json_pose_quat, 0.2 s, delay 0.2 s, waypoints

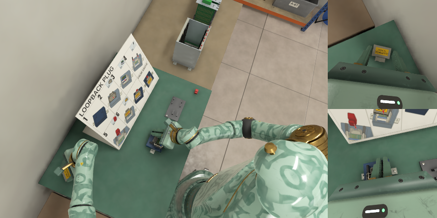R 454 60 44, 63 36 -68, 50 -87 0, 6. L 534 456 40, 10 56 -82, 99 -15 2, 57. Base. Camera 251 279 1075, 24 -29 -93, -61 -79 9
{"right": {"position": [0.454, 0.060, 0.044], "rotation": [0.102, -0.886, -0.239, -0.384], "gripper": 0.006}, "left": {"position": [0.534, 0.456, 0.040], "rotation": [0.189, -0.720, -0.626, -0.234], "gripper": 0.057}, "base": [0.000, 0.000, 0.000]}

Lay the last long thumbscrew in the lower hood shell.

{"right": {"position": [0.454, 0.059, 0.043], "rotation": [0.101, -0.888, -0.240, -0.379], "gripper": 0.026}, "left": {"rotation": [0.191, -0.718, -0.628, -0.232]}}
